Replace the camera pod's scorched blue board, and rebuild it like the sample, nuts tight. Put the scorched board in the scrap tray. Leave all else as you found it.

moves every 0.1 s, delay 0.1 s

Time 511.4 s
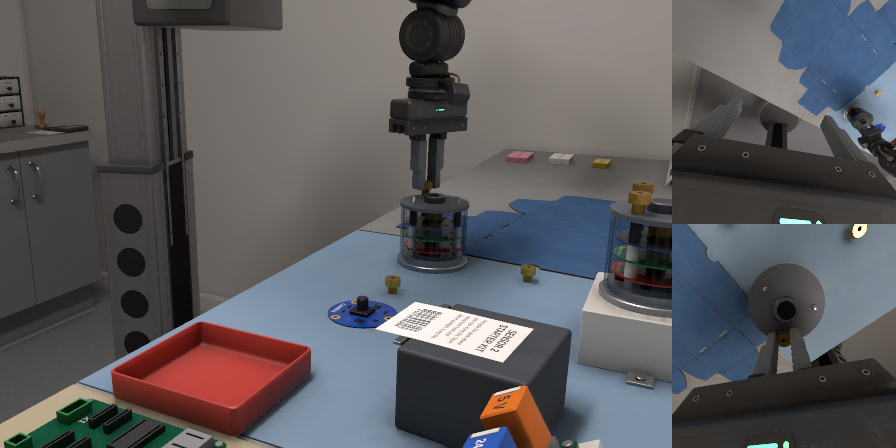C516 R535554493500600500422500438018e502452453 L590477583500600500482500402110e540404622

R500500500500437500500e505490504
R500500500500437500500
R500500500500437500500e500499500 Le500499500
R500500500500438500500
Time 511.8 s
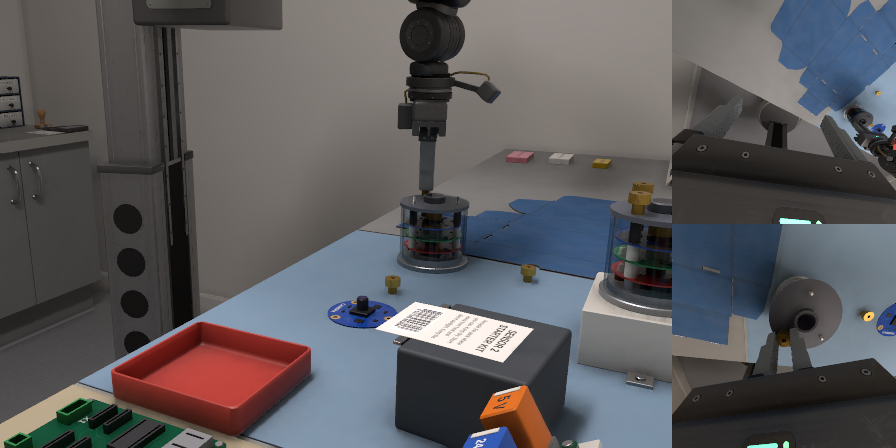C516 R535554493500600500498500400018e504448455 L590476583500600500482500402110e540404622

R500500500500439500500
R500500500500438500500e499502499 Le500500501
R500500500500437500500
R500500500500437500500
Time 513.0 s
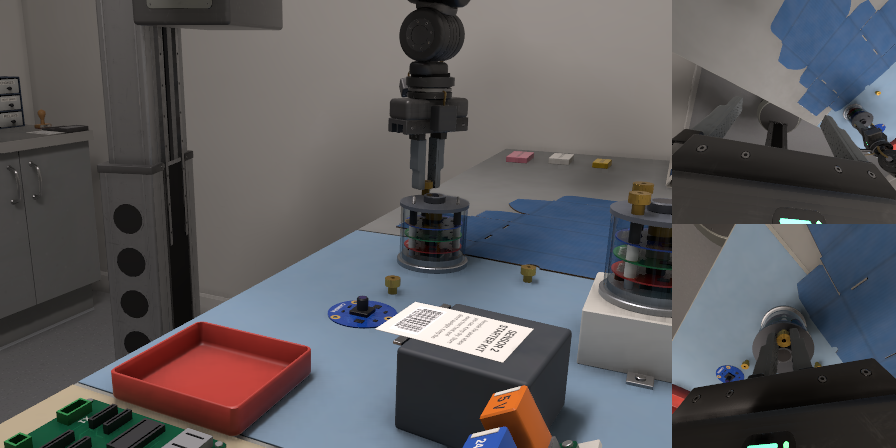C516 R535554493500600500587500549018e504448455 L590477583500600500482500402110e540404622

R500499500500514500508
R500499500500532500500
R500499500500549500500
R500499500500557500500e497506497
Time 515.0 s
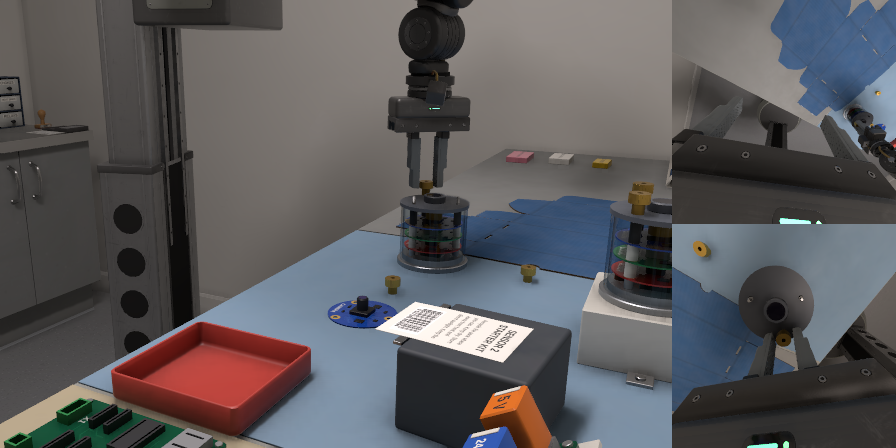C516 R535554493500600500400500491026e498461451 L590477583500600500482500402110e540404622

R500500501500559500500
R499501500500559500500
R499501500500555500500e499501499
R500501500500536500500
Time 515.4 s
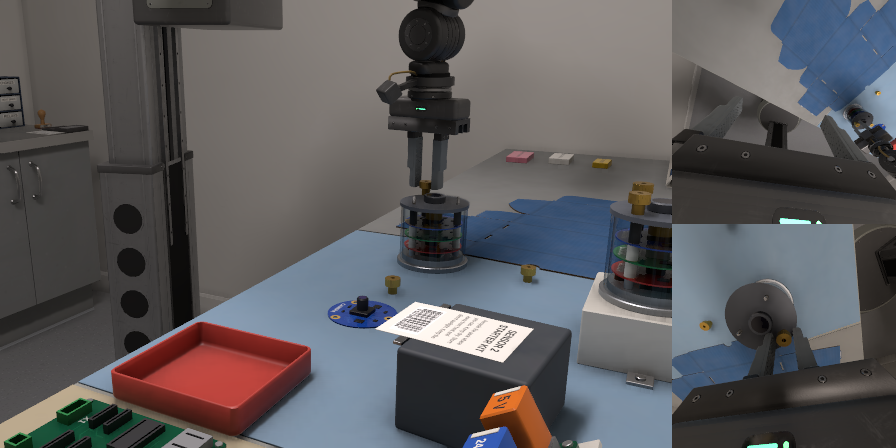C516 R535554493500600500426500568026e498461451 L590477583500600500482500402110e540404622

hold
R500500500500503500500
hold
hold
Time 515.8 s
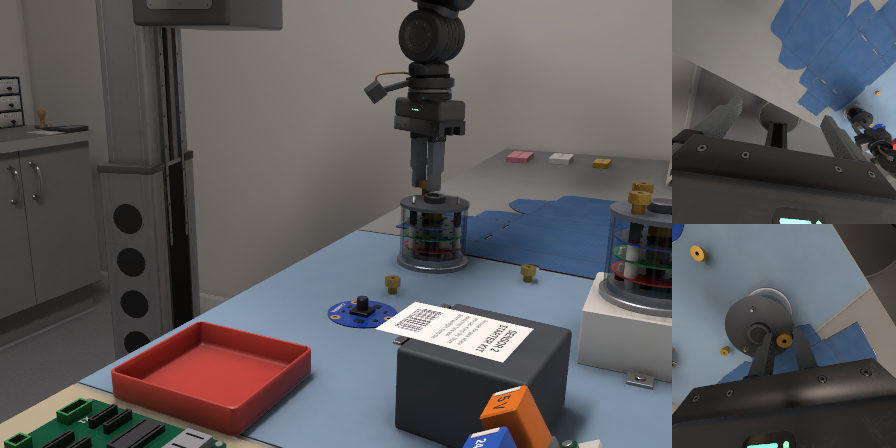C516 R535554493500600500452500588026e499461451 L590477583500600500482500402110e540404622

R500500500500499500488
hold
hold
hold
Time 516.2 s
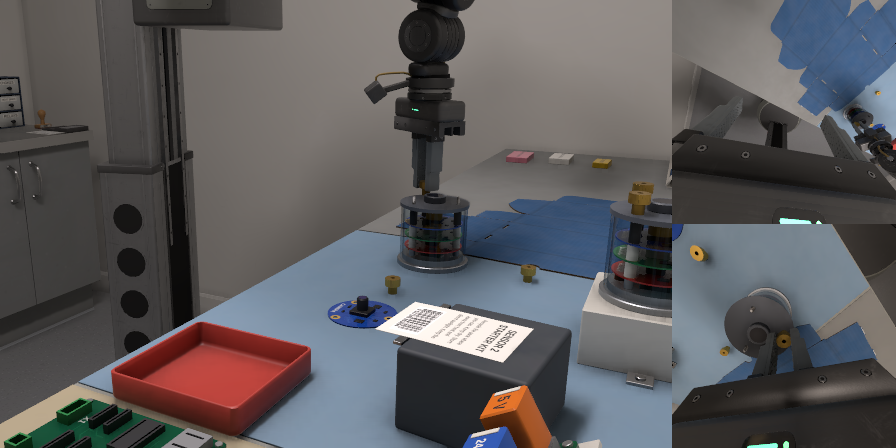C516 R535554493500600500451500587019e499461451 L590477583500600500482500402110e540404622

R500499500500498500500
R500499500500489500495
R500499500500476500500
R500499500500460500500
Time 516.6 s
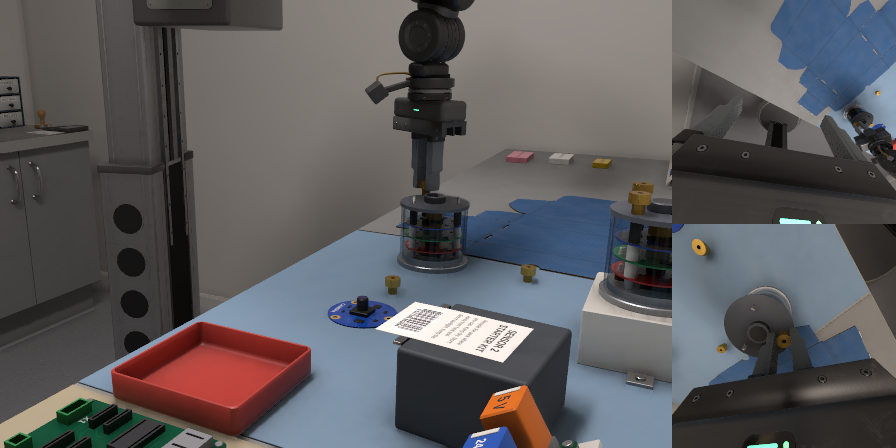C516 R535554493500600500443500582018e499461451 L590477583500600500482500402110e540404622

R500499500500449500500e503493502
R500499500500443500500
R500499500500442500500
R499499501500443500500e504493503
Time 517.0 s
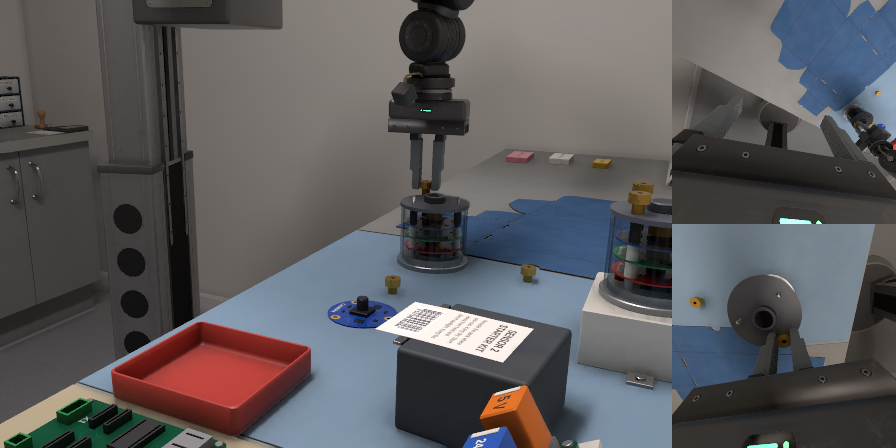C516 R535554493500600500403500524018e500459451 L590477583500600500482500402110e540404622

R499499501500442500500
R499499501500441500500
R499499500500442500500e503491502
R499499500500443500500
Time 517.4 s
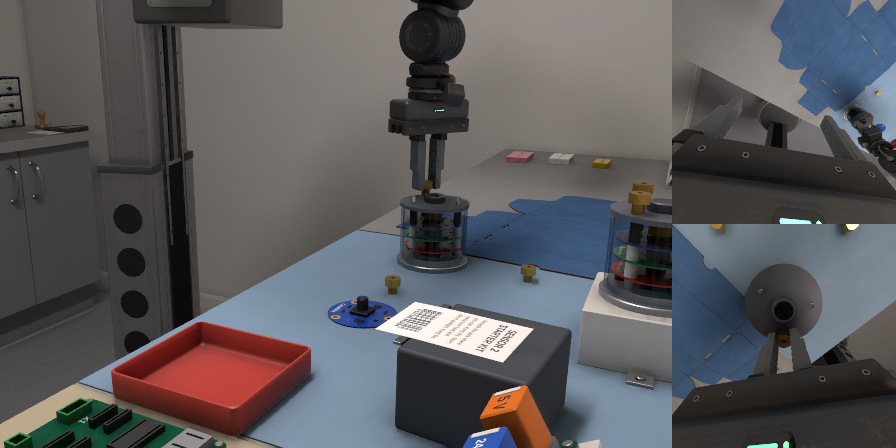C516 R535554493500600500416500446018e501456452 L590477583500600500482500402110e540404623

R500499500500443500500
R500499500500442500500
R500499500500441500500e505491504
R500499500500442500500
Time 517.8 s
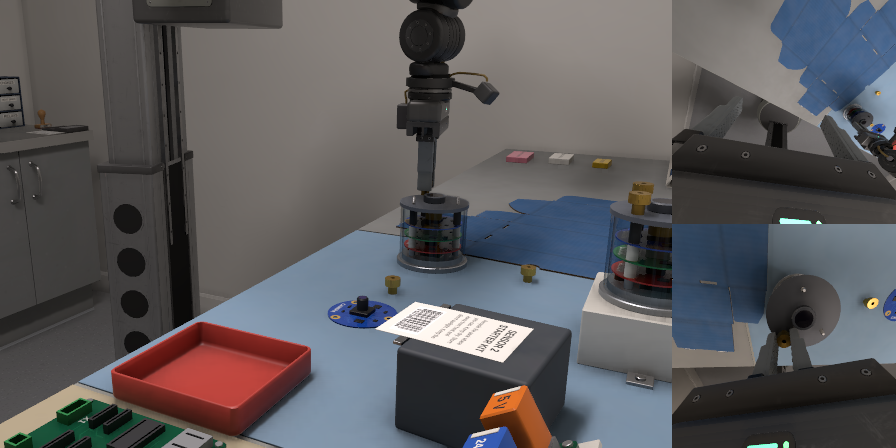C516 R535554493500600500482500402018e502453453 L590477583500600500482500402110e540404623

R500499500500442500500
R500499500500443500500
R500499500500443500500
R500499500500443500500e500499500 Le500500499
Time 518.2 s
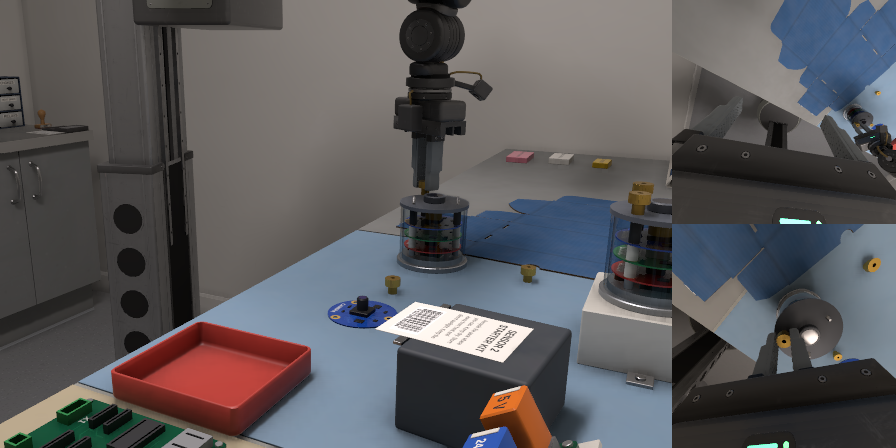C516 R534554493500600500559500420018e503450454 L590477583500600500482500402110e540404622

R500499500500442500500
R500499500500442500500
R500500500500442500500e499500499 Le500500501
R500498500500442500500
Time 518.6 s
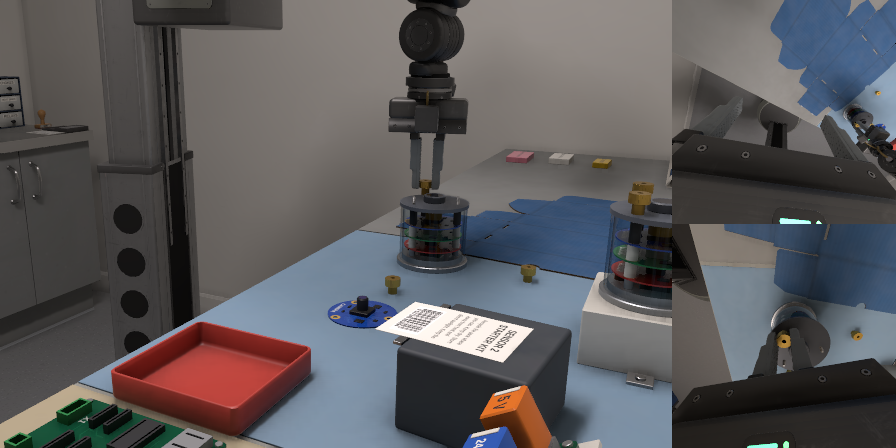C516 R534554493500600500599500489018e504449455 L590477582500600500482500402110e540404622

R500497499500446500500
R500497500500464500500
hold
hold
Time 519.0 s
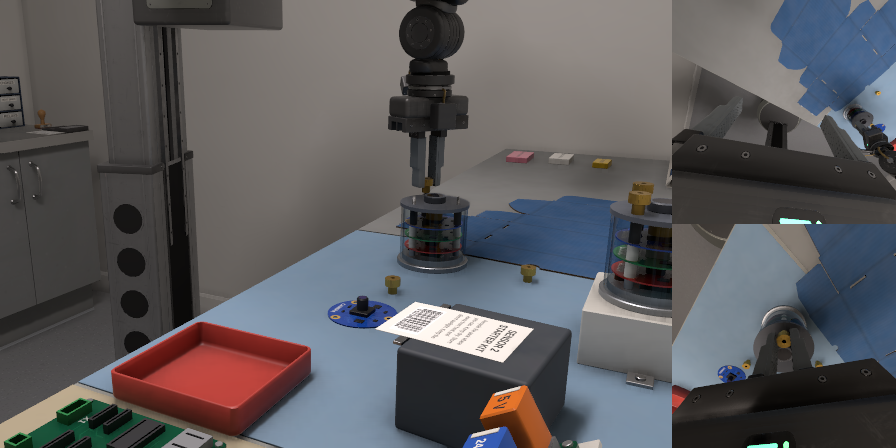C516 R534553493500600500588500548018e504448454 L590477583500600500482500402110e540404622

R500500500
R500499500
R500495500
R500490498500503500500
R503490487500512500500
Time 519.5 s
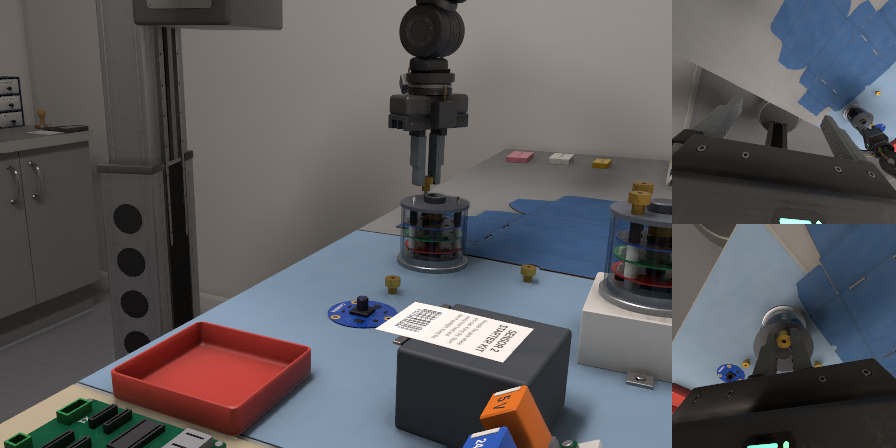C516 R535552493500600500588500548018e504447454 L590477583500600500482500402110e540404622

R506493475500522500500
R509496461500531500500
R511499452500537500500
R513500447500540500500
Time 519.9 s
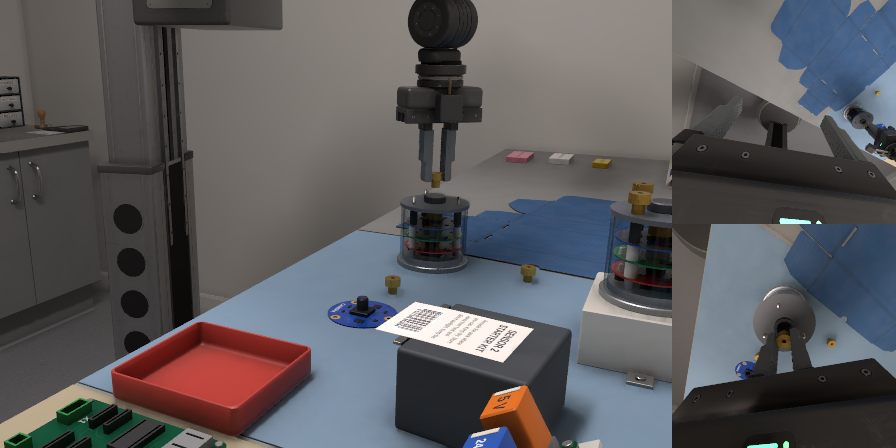C516 R537549481500600500599500516018e499446450 L590477583500600500482500402110e540404622

R513501447500540500500
R513506449499543500500
R511515453499546500500
R509529463499549500500
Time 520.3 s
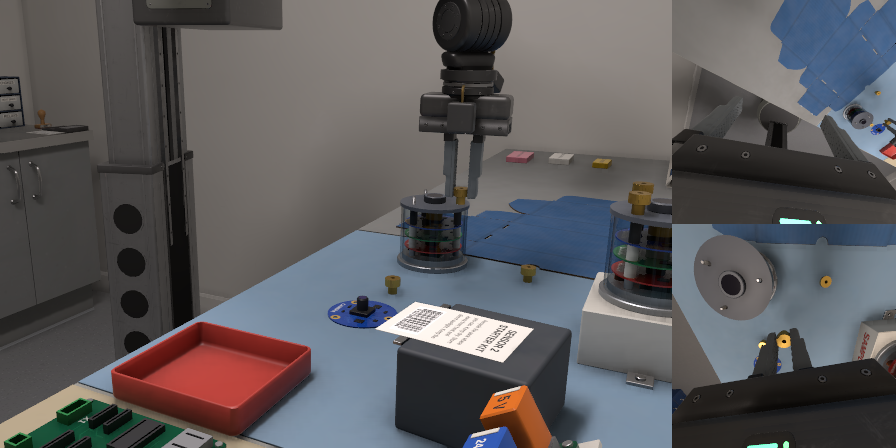C516 R542551460499600501590501457018e493449445 L590477583500600500482500402110e540404622

R506541473499550499500
R504548484499546499500
R502547492499540499500
R501535498500527499500
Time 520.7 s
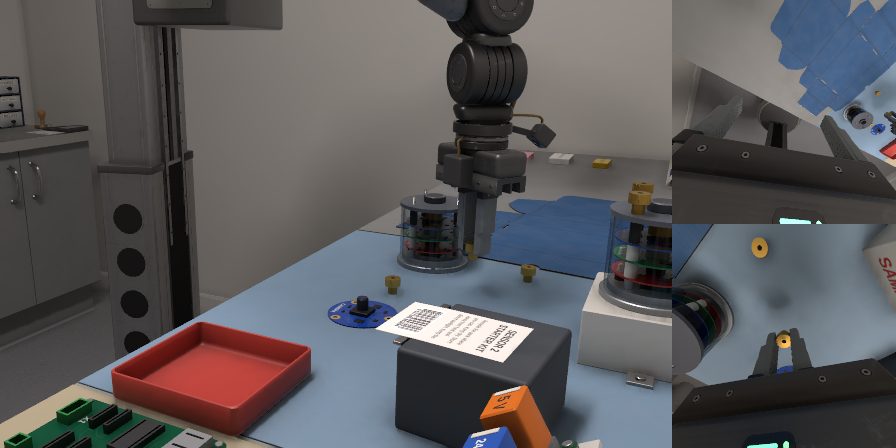C516 R545568449500600500544500410018e494461447 L590477582500600500482500402110e540404622

R500524501500515500500
R500515501500506500500
R500510502
R500505501
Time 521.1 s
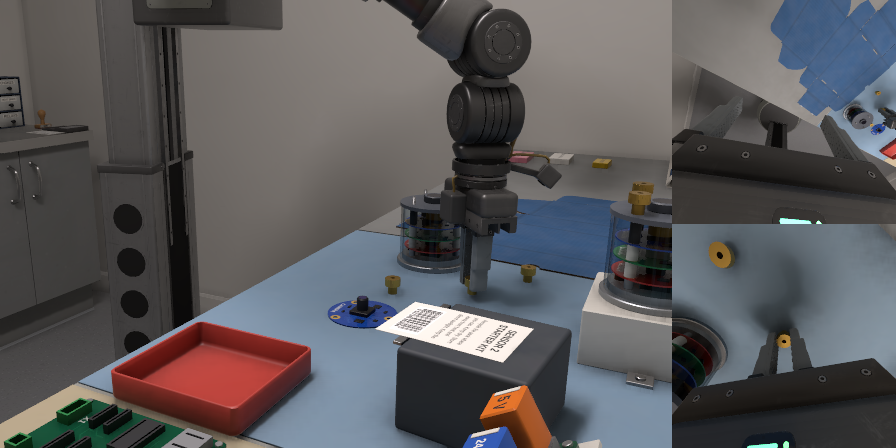C516 R544577449500600500525500403018e495470450 L590477583500600500482500402110e540404622

hold
R500500500500500500500
hold
R500500501500500500520
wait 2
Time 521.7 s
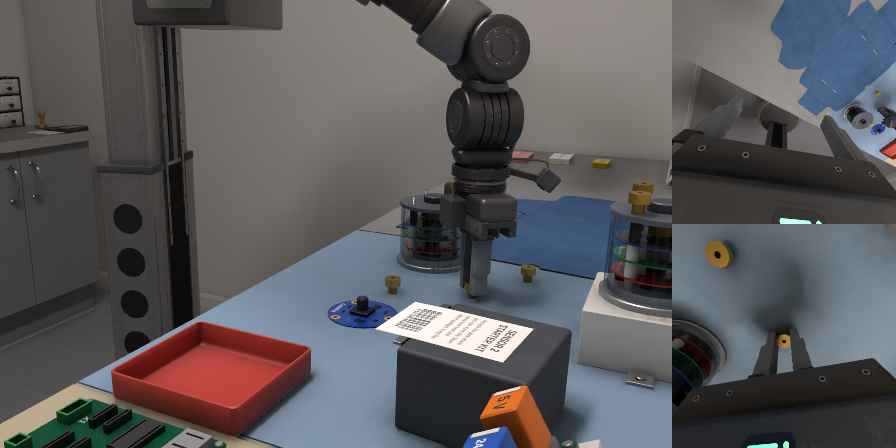C516 R545578449500600500525500403018e496471451 L590477583500600500482500402110e540404622

hold
hold
hold
R500498500
R500493500
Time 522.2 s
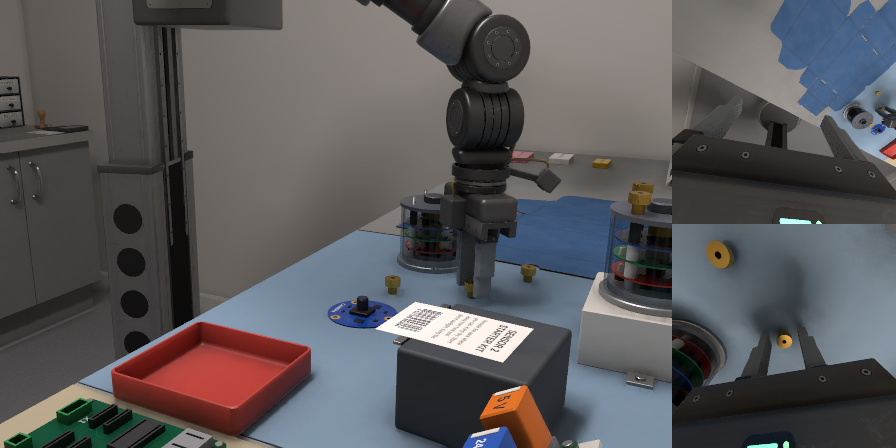C516 R545578449500600500525500403038e496471451 L590477583500600500482500402110e540404622

R500484500500501500500
R500470501500507500500e494479490
R499459503500513500500e491473487
R498452507500517500500e491471487
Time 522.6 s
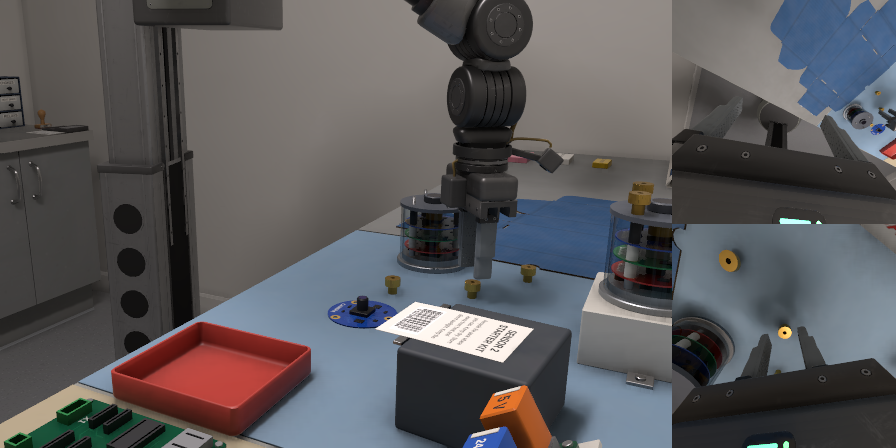C516 R545570449500600500519500402038e494467449 L590477582500600500482500402110e540404622

R496451514500520500500
R494456525500522500500
R491466534500523501500
R490480544500521501500
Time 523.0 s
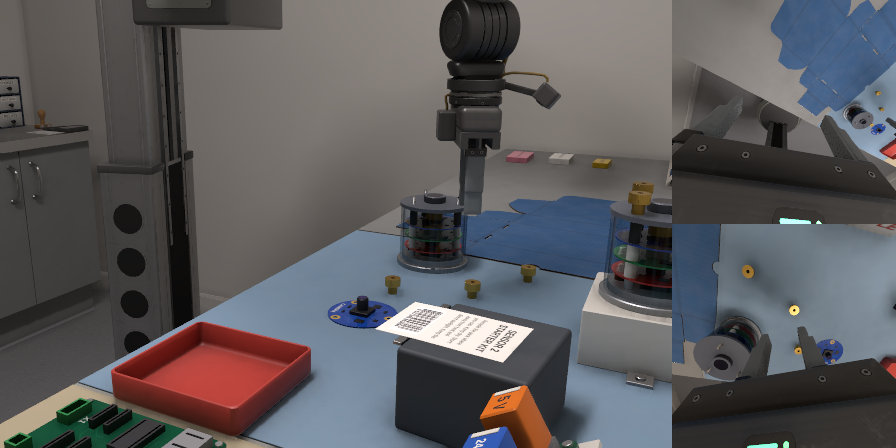C516 R543551457501600500490500400038e490456443 L590477583500600500482500402110e540404622

R489491550500519501500
R488499551500517501500e513499509
R489500546501516500500e513495509
R491500535501512500500
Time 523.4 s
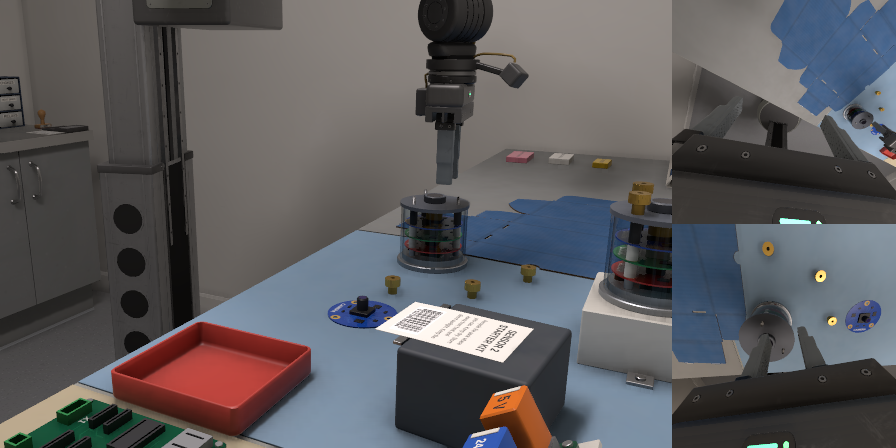C516 R539548476500600499464500407038e492455445 L590477583500600500482500402110e540404622

R494500522500508500500
R497500511
hold
hold
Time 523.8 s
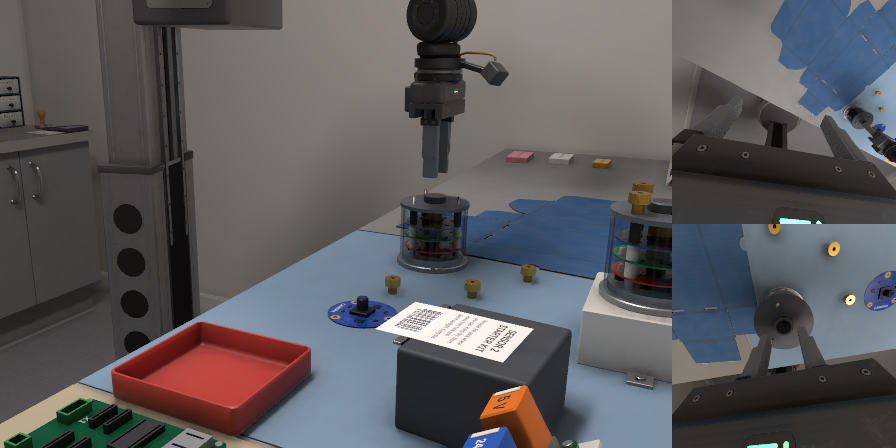C516 R537547484500600499455500411038e495455447 L590477583500600500482500402110e540404622

hold
R500505500
R500510501500499500500
R500516501500498501500
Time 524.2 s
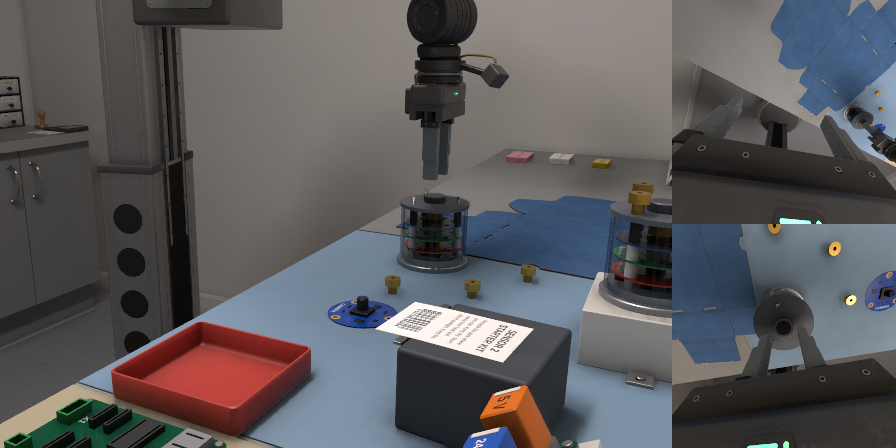C516 R537549484500600500455500410038e495455447 L590477583500600500482500402110e540404622

R500519500501497500500
R500517500501497500500
R500513500500498500500
R501507500
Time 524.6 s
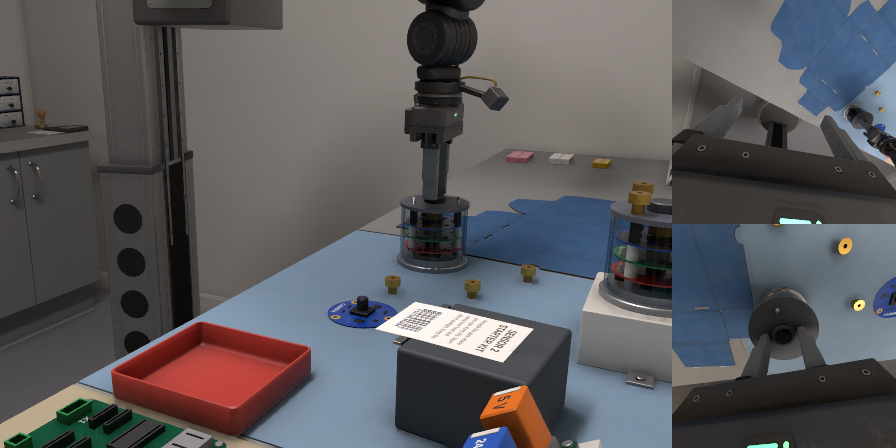C516 R537556484500600501459500409038e496459448 L590477583500600500482500402110e540404622

hold
R500500500
hold
R500499500500500500488
hold
